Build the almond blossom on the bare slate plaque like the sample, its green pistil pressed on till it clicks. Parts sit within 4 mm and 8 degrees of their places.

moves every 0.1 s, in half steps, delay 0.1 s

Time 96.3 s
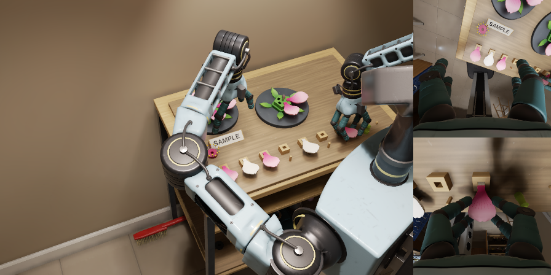C549 R615763483510596474593501537031t519476630i519523631m481523630r481476631e664663471 L518715457500600500574500567112t519566631i519434631m481434631r481566631e494674386

R448420523500536498500
R419438537498554498500
R390462550496572498500t500508498e423486537
R371482560496582500500
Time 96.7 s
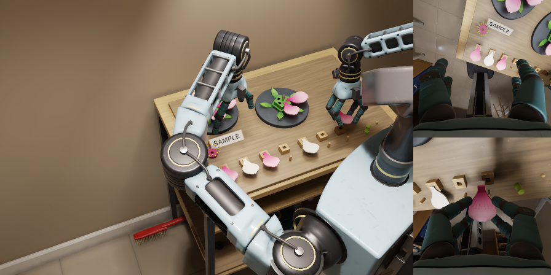C549 R605749488505596473599499515030t519477630i519523631m481523631r481477631e658658472 L518715457500600500574500567112t519566631i519434631m481434631r481566631e494674386

R357494563496588502500
R355500563498592502500
R357500561498592504500
R361502559498588504500
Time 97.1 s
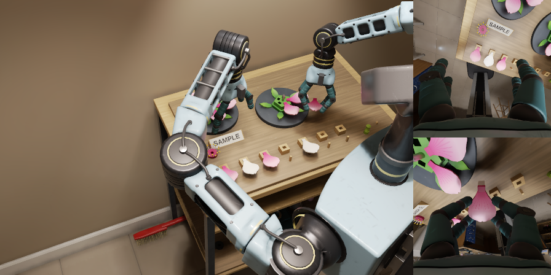C549 R581748499491595471593498464030t519477630i519523631m481523631r481477631e639657478 L518715457500600500574500567112t519566631i519434631m481434631r481566631e494674386

R376508553498578504500
R395518544500566504500
R428528531500548504500
R457534516502530502500
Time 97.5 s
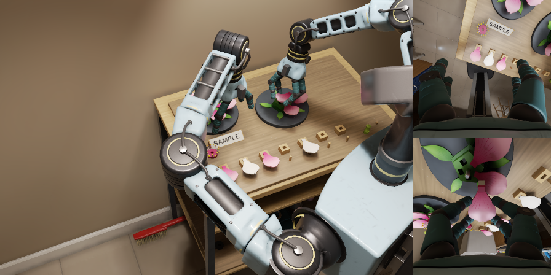C549 R560750508478595477569498428030t519477630i519523631m481523631r481477631e625660480 L518715457500600500574500567112t519566631i519434631m481434631r481566631e494674386

R483532508
R494524501502506502500
hold
hold
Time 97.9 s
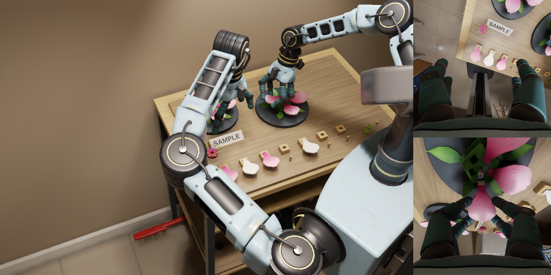C549 R556755510476595480562499422030t519477630i519523631m481523631r481477631e622662481 L518715457500600500574500567112t519566631i519434631m481434631r481566631e494674386

hold
hold
R502504498502498498500
R502510498504496496500e492512503
R502514498e492516505
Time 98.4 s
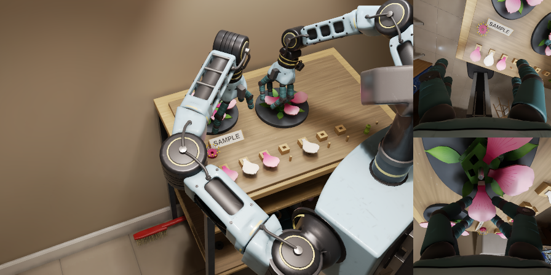C549 R556756510476595480563500422030t519477630i519523631m481523631r481477631e621663481 L518715457500600500574500567112t519566631i519434631m481434631r481566631e494674386

R500516498504498498500e497520506
R500514498
R500512498
hold
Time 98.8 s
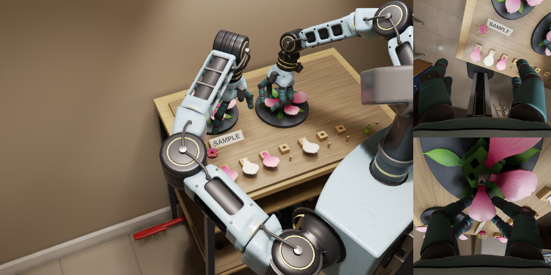C549 R556759510478596481563500423030t519477630i519523631m481523631r481477631e621665482 L518715457500600500574500567112t519566631i519434631m481434631r481566631e494674386

R502504498
hold
hold
hold
